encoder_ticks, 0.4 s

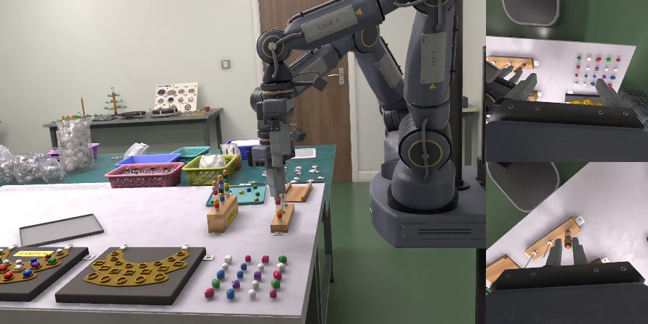R joints -62 61 -26 74 10 65 70, 403 167 956, -4 -2 -100, 49 87 -3, 19. L joints -6 0 -14 105 -21 73 -4, 363 331 1079, 0 0 -100, 2 100 0, 110. Torso joints 525. Base. Camera 208 1390 1297, 22 -95 -21, -98 -20 -8
1339,2740,1753,2890,2167,2792,2842,19,1983,2052,1893,3238,1813,2880,2008,110,525,0,0,2048

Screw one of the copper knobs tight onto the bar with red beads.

1411,2703,1899,2913,2017,2756,2326,19,1984,2054,1893,3237,1812,2881,2022,110,525,0,0,2048
